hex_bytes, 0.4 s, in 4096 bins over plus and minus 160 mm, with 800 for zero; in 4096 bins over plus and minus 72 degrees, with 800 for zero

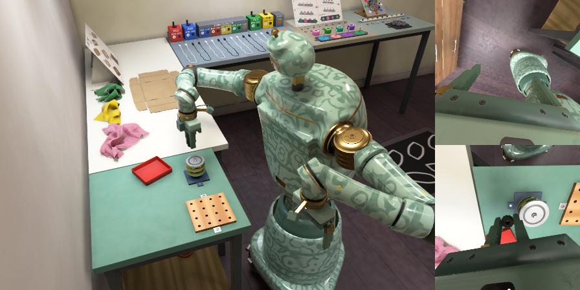R -135 808 1123, 0 100 0, 50 0 -87, 25. L 232 788 663, 7 100 4, -50 0 87, 110. Base. Camera 924, -2 59 81, 100 4 0

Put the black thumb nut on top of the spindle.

79B9607D9801803692D74800800800800800800000800800800
